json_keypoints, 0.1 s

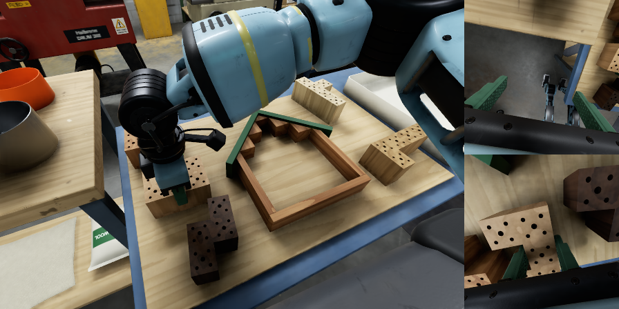R 470 -5 845, 0 1 -100, -100 -1 0, 41. L 417 270 1029, 0 0 -100, 0 -100 0, 110. Base. Head -20 49. Camera 215 -27 1218, 62 -23 -75, -34 -94 0
{"right": {"points": [469.4, -5.9, 965.0, 500.1, -5.0, 845.1, 439.4, -5.6, 845.0]}, "left": {"points": [416.8, 270.0, 1149.2, 416.9, 204.9, 1029.2, 416.7, 334.9, 1029.1]}, "base": [0.0, 0.0, 0.000], "head": [-0.352, 0.851]}

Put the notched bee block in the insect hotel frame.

{"right": {"points": [469.4, -6.0, 966.0, 480.1, -5.2, 846.1, 459.4, -5.4, 846.0]}}
